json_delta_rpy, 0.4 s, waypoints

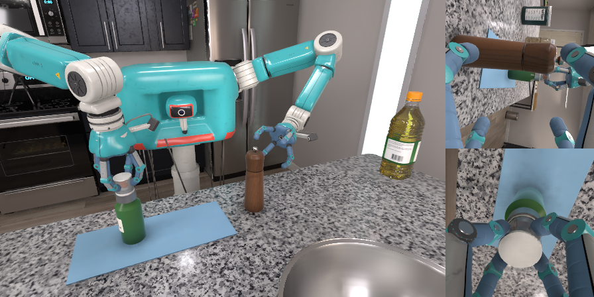R 500 -195 157, -12 3 -99, 89 -44 -12, 31, tips 0 -21 122, 23 0 122, 0 23 122, -21 0 122. L 419 201 135, 60 -77 -24, 66 30 68, 98, tips 0 56 123, 56 0 123, 0 -56 123, -56 0 123. Base. Camera 1014 -120 410, -89 26 -37, 29 96 -3

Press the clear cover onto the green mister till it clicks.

{"right": {"position": {"x": -1.3, "y": -0.9, "z": 5.9}, "rotation": {"roll": -0.1, "pitch": 0.2, "yaw": 0.1}, "grip": 0.13, "thumb": {"thumb_x": 0.0, "thumb_y": 23.0, "thumb_z": -13.0}, "index": {"index_x": -34.8, "index_y": 1.0, "index_z": -23.5}, "middle": {"middle_x": 1.0, "middle_y": -33.7, "middle_z": -22.5}, "ring": {"ring_x": 34.0, "ring_y": 1.0, "ring_z": -23.4}}, "left": {"position": {"x": 0.0, "y": 0.0, "z": 0.4}, "rotation": {"roll": -0.5, "pitch": 0.6, "yaw": 0.4}, "grip": 0.79, "thumb": {"thumb_x": 0.0, "thumb_y": 0.2, "thumb_z": 0.0}, "index": {"index_x": -0.3, "index_y": 0.0, "index_z": 0.0}, "middle": {"middle_x": 0.0, "middle_y": 0.3, "middle_z": 0.4}, "ring": {"ring_x": -0.6, "ring_y": 0.0, "ring_z": 0.2}}, "base": {"forward": -0.1, "left": -0.1, "turn_left": 0.1}}
